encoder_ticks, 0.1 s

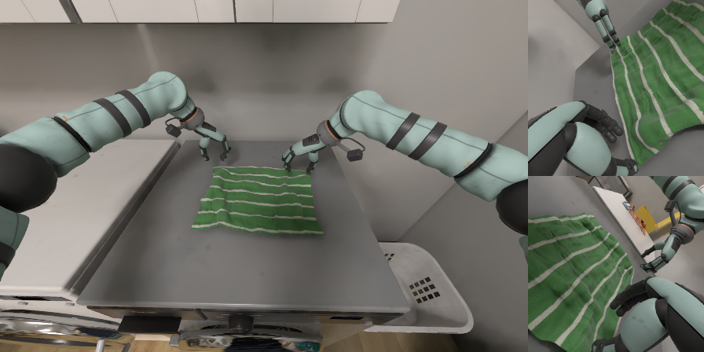R joints 97 56 -63 80 129 -74 -22, 638 -99 147, 15 0 -99, 13 99 2, 42, tips 12 12 105, 18 67 105, 3 67 105. L joints 108 49 -76 55 138 -85 -18, 690 152 150, -2 17 -99, -34 93 16, 33, tips 12 -17 104, 17 -62 105, 4 -62 105. Torso joints 120. Base. Head 0 24. Camera 248 0 467, 75 0 -67, 0 -100 0
3156,2682,1333,2959,3518,1206,1800,42,12,12,105,18,67,105,3,67,105,3275,2603,1183,2675,3621,1076,1845,33,12,-17,104,17,-62,105,4,-62,105,120,0,0,2048,2049,2322

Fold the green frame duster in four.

3171,2711,1319,3056,3536,1211,1855,47,12,9,105,18,69,105,3,69,105,3275,2596,1202,2695,3612,1095,1814,42,12,-11,104,17,-67,105,4,-68,105,120,0,0,2048,2051,2321
